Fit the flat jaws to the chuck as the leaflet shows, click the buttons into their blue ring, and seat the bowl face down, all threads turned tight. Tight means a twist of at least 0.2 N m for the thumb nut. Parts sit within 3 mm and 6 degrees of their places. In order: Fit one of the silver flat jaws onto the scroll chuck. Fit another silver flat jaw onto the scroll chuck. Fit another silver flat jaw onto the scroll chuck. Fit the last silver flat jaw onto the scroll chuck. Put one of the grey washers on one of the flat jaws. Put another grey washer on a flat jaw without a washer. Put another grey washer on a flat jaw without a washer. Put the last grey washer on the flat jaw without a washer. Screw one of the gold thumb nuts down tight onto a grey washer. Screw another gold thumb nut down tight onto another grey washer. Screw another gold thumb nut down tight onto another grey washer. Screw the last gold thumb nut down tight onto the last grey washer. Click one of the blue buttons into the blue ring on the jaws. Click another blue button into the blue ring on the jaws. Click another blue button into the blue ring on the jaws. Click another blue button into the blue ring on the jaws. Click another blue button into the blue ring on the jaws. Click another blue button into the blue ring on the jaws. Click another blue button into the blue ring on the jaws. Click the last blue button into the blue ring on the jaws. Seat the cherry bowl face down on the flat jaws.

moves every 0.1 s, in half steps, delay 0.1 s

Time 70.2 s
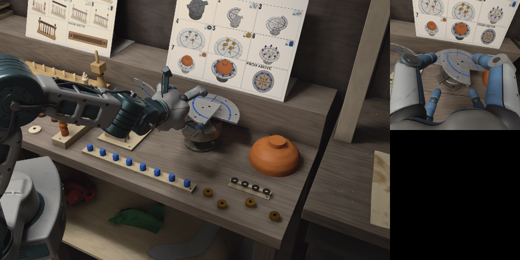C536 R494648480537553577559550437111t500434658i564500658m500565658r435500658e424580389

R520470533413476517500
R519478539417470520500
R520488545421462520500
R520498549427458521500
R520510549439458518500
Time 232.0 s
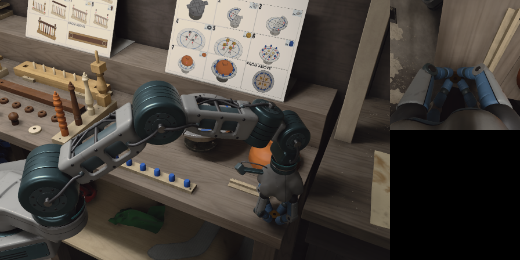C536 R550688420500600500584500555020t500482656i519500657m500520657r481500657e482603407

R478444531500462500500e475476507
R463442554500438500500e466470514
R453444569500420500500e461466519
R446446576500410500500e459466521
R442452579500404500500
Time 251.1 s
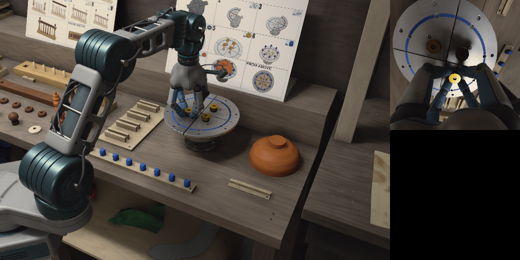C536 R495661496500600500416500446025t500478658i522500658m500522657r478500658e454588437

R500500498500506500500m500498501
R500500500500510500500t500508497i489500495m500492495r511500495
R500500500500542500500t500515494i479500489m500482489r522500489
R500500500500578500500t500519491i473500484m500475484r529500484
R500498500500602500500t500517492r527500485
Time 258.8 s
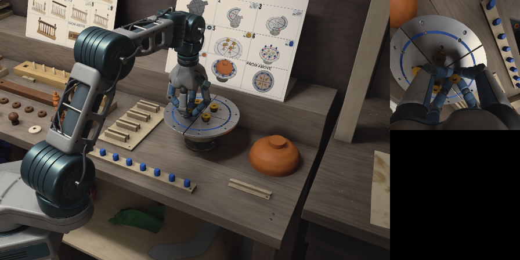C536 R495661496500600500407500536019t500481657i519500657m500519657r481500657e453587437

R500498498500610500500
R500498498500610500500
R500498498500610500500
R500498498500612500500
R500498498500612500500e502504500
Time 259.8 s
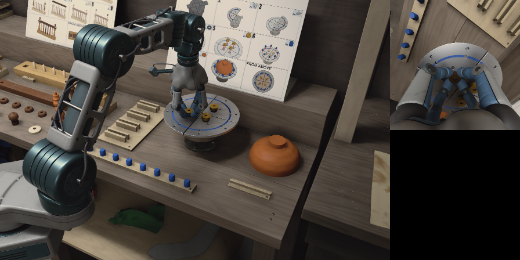C536 R495661496500600500571500570019t500481657i519500657m500519657r481500657e453586438

R498498498500612500500
R498498498502612500500
R498498498500608500500
R498498498500588500500
R498498498500568500500e500502498
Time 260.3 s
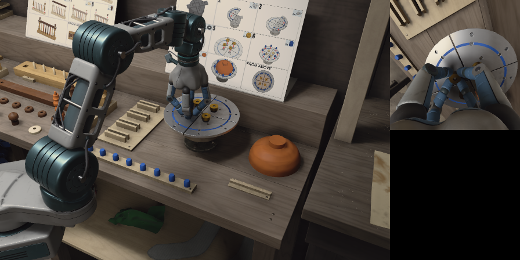C536 R495661496500600500598500478019t500481657i519500657m500519657r481500657e453584439

R498496498500558500500
R498496498500556500500
R498498498500556500500
R498498498500554500500
R498498498500536500500
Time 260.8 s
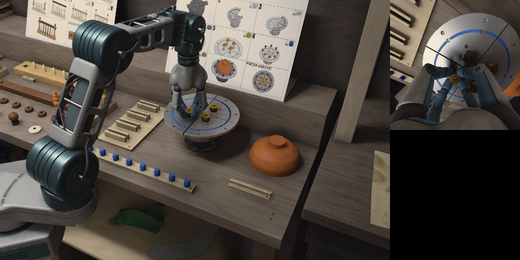C536 R495661496500600500572500431019t500481657i519500657m500519657r481500657e453584439

hold
hold
hold
Rt500509496i486500493m500487493r514500493
R500496498t500499500i501500500m500499500r501500500
Rt500498500i502500500m500502500r498500500
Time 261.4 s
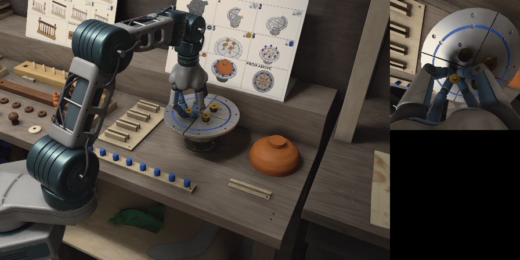C536 R495661496500600500562500421020t500481657i519500657m500519657r481500657e453584439

Rt500496500i504500500m500504500r496500500
Rm500504499r496500499
Rm500503500
Rt500499500i502500500r497500500
Rt500499500
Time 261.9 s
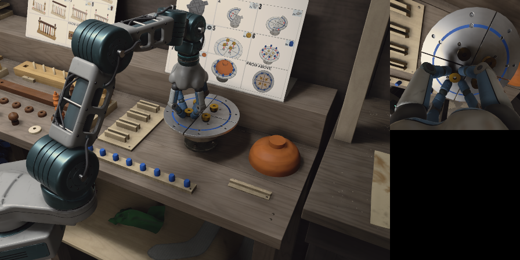C536 R495661496500600500560500420029t500476657i524500658m500524657r476500657e453584439

Rt500499500m500501501
Rt500499500
R498490500
R498474500
R500454500509500493500
R500440498522500485500
R497440496527500479500
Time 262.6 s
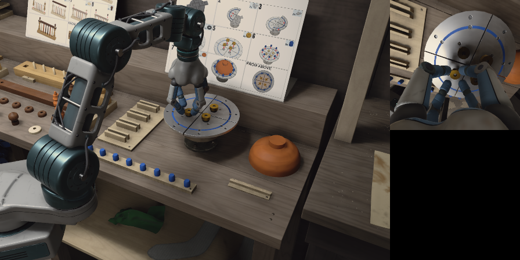C536 R495656496502600502561501420031t500475657i525500658m500525658r475500657e451582437

R497454496525500481500
R498474500518500486500
hold
hold
hold
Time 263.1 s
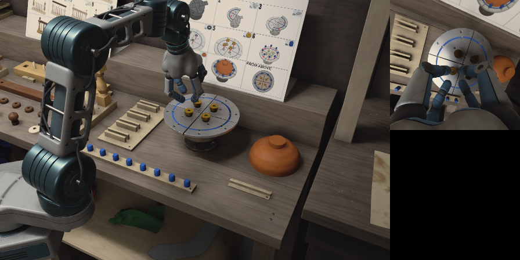C536 R495646495515597520561507421031t500475657i525500658m500525658r475500657e443576424

hold
R500498500
B499500496
B495500484
B490500466
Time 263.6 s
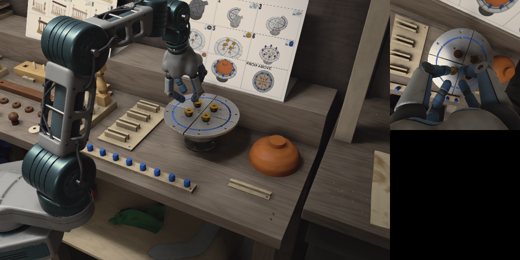C536 R495646495515597520561507421031t500475657i525500658m500525658r475500657e443576424

R501498496 B486501450
B484501439
R501500496 B482501435
B481501435
B482501439
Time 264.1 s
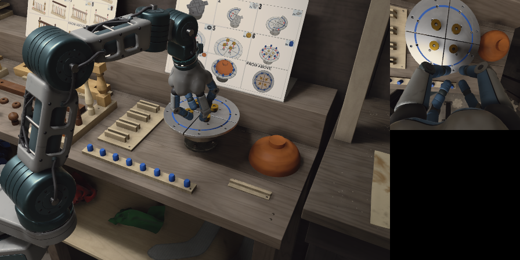C536 R502646470518597516545507411031t500475657i525500658m500525658r475500657e438576409

B485501447
B489501461
R502500502 B494500479
B501500494
R501502504 B512500501
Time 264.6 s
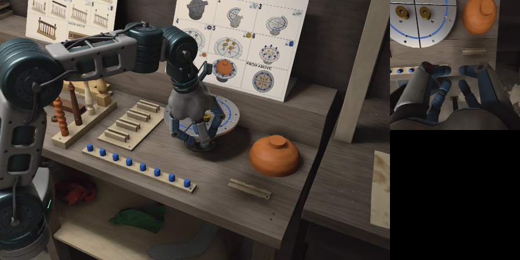C536 R503646445521597513529507404031t500475657i525500658m500525658r475500657e430576397

R502502502 B527500501
B541500499
B551500498
B556500499
B558500499
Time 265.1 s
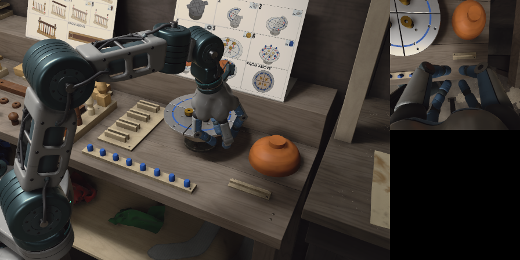C536 R520646445521597513529507405031t500475657i525500658m500525658r475500657e447576396

B555500499
B548500499
B538500500
B524500500
B510500500
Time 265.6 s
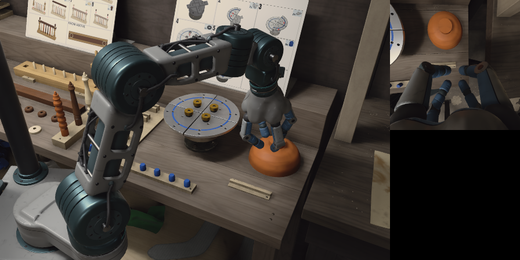C536 R547646442521597513529507404031t500475657i525500658m500525658r475500657e474576394

hold
hold
hold
hold
hold
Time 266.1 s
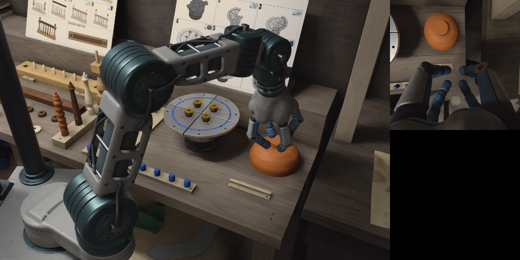C536 R550646442521597513529507404031t500475657i525500658m500525658r475500657e476576393

R492498501498488498500
R484500502494474497500
R471504502490456499500
R465512504486442502500
R459518505481430506500
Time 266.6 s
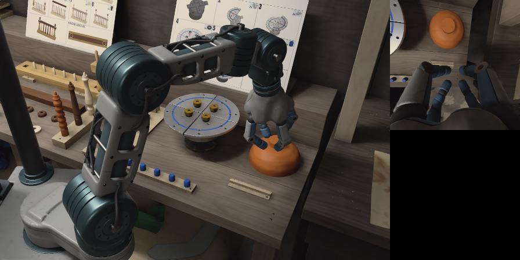C536 R546646442520597513545503411031t500475657i525500658m500525658r475500657e474576393

R455522506479424509500
R453526506478420511500
R453528506480420512500
R451528504485418510500
R451528506489418509500
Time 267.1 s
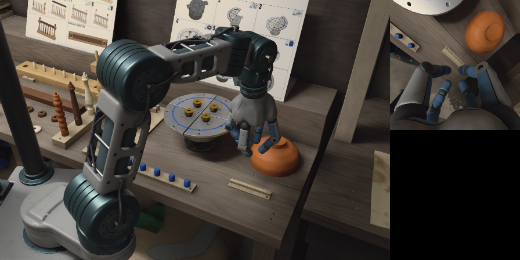C536 R534652443506600505591496460031t500475657i525500658m500525658r475500657e475576396

R451528506493418507500
R449530506496416503500
R449530504498416502500
R449530504498416500500
R451532506500416500500
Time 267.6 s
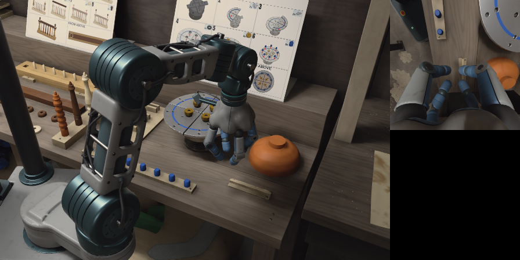C536 R521660445501600500594499534031t500475657i525500658m500525658r475500657e471575395

R449534506500416502500
R449532506500418502500
R449532506500418500500
R449534504500416500500
R449536504500416502500
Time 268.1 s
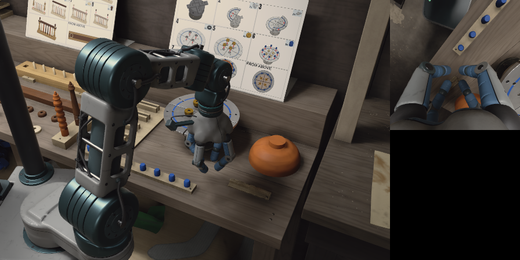C536 R508669446501600500545500589031t500475657i525500658m500525658r475500657e467574394

R451536504500420502500
R455538504500426500500
R463538503500440500500
R473538503500458500500e498510512
R488540500500478500500
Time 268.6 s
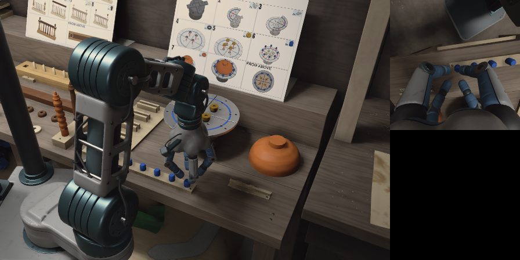C536 R496678447500600500478500598031t500475657i525500658m500525658r475500657e465574395

R494538499500492500500
R500524500
hold
hold
hold
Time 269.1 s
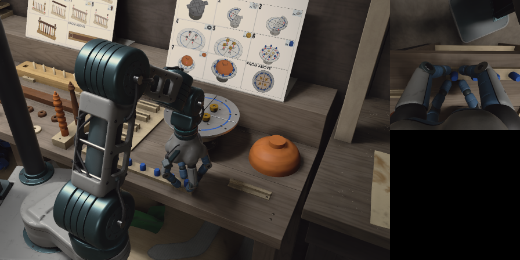C536 R494686447500600500468500595031t500475657i525500658m500525658r475500657e466576398

hold
Rt500505500i494500500m500494500r505500500
hold
Rt500505500m500494500r505500500
Rt500505500i494500500m500494500r505500500
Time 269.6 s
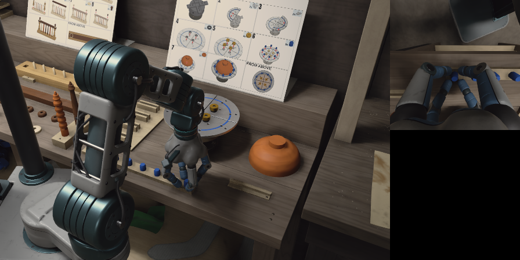C536 R494686447500600500469500595024t500478658i522500658m500521658r478500657e465576398

Rt500505500i494500500m500494500r505500500
Rt500505500i494500500m500494500r505500500
Rt500500499i497500500m500499500r502500500
Rt500506497i491500495m500490495r508500496
Rt500511494i483500490m500482490r517500491
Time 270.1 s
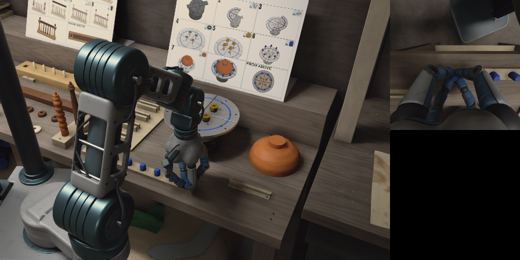C536 R494685447500600500469500595015t500483658i516500659m500516659r482500658e465576398

Rt500516491i477500485m500476485r523500486
R500490500t500515492i478500487r522500487
R500468500t500514493
R503442508
R508416519
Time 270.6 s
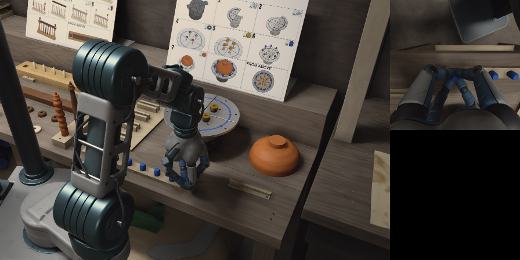C536 R494683447500600500469500595012t500484657i515500657m500515658r484500657e465575396

R517404540
R526406564
R534418583500500500500
R540432598502500498500
R543446604506500497500
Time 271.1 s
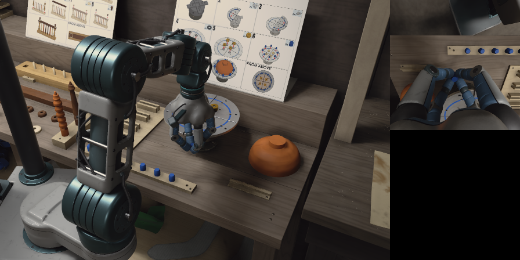C536 R499660459500600501469500595012t500484657i515500657m500515657r484500657e466574398

R545458608513500494500
R544470612515500492500
R546478613515500492500
R548490617511500493500
R547500619504500497500e543546608
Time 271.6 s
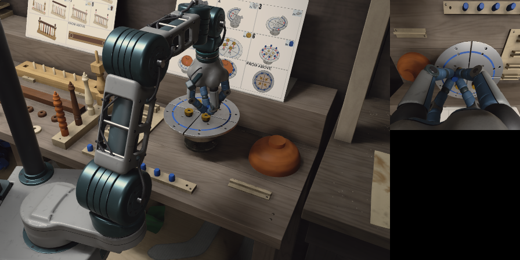C536 R510649487505599510469492595012t500484657i515500657m500515657r484500657e474578417

R544514610494500503500
R538532596483500508500
R528542568483500508500
R512544536489500505500
R505532507496500501500
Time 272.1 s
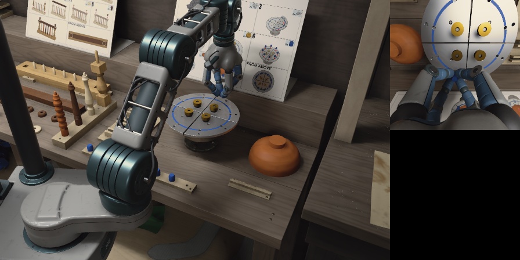C536 R520654513501600502469498595012t500484657i515500657m500515657r484500657e485592447

hold
hold
hold
R498500500
hold
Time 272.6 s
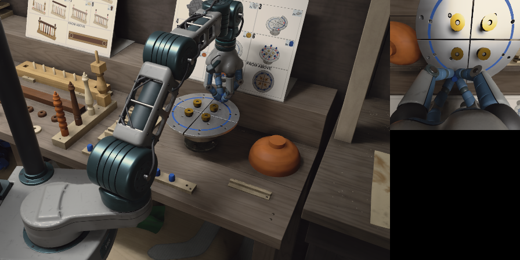C536 R521658514500600500469500595012t500484657i515500657m500515657r484500657e486594450

R500504502
R500508500
R500512500
R498512500
R500510500
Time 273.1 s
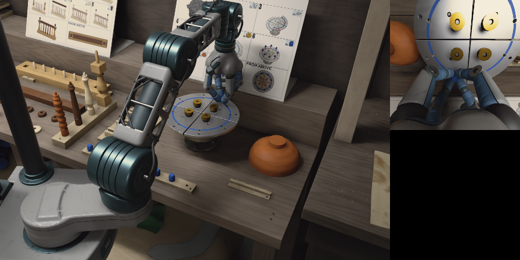C536 R521660514500600500469500595012t500484657i515500657m500515657r484500657e486595450

R500510500
R500504500
R500500500
hold
hold
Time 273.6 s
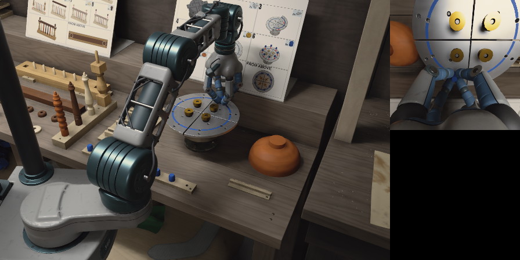C536 R521661514500600500469500595012t500484657i515500657m500515657r484500657e486595450

Rt500507497i489500494m500488494r511500494
R500498502t500500499i501500500m500499500r501500500
Rt500498500i502500500m500502500r498500500
Rt500496500i504500500m500504500r496500500
Rt500492500i509500499m500510499r492500499
Rt500491500i509500500r492500500
Rt500495500i506500500r495500500
R500500498t500499500
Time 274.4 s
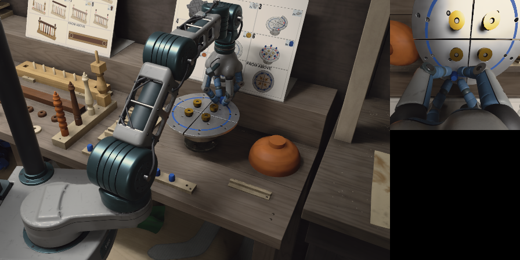C536 R521661514500600500469500595029t500475657i523500657m500523657r476500657e486595450

Rm500501500
R500500498
R500490498
R500472498
R481460494504500499500
R447458485509500495500
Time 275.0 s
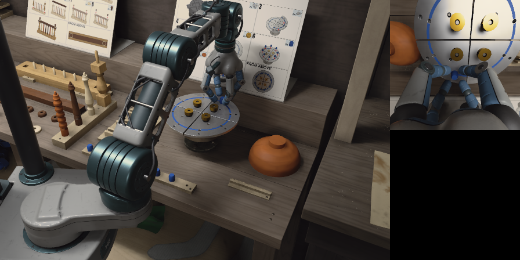C536 R521658513500600500469500595033t500474657i525500657m500526657r475500657e486594450

R414468475511500495500
R395480471
R387496470
R385504469498500504500
R385508469495500505500
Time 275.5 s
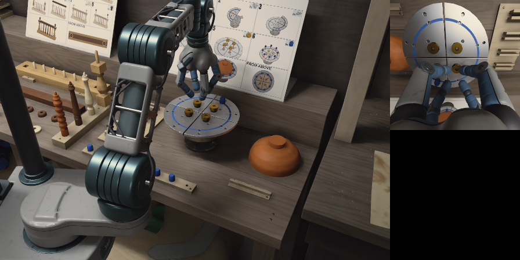C536 R500652508503600506469495595033t500474657i525500657m500526657r474500657e474583435

R387512470493500505500
R387516470492500503500
R387518470492500503500
R387520470
R387524471e470496484
